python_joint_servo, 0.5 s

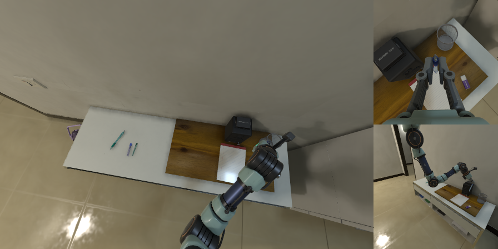R joints 32 12 109 -6 -80 7, 450 -304 265, 51 -42 -75, -64 -77 0, 10. Torso joints 47. Base. Camera 256 8 866, 36 6 -93, 16 -99 0
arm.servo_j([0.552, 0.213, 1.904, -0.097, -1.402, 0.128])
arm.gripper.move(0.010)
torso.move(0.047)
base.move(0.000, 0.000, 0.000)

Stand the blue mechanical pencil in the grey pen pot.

arm.servo_j([0.553, 0.214, 1.903, -0.098, -1.402, 0.127])
arm.gripper.move(0.000)
base.move(0.001, -0.013, 0.000)
